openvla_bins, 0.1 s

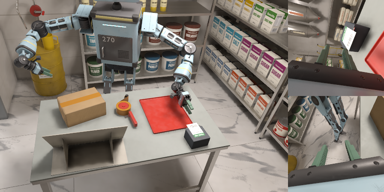R -700 -170 1696, 61 29 74, 53 54 -65, 50. L 308 94 1509, 34 72 -61, -11 67 73, 37. Base. Camera 1124, 6 -79 -61

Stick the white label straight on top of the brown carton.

128 128 128 128 128 128 116 126 145 133 128 129 129 85 128 128 128
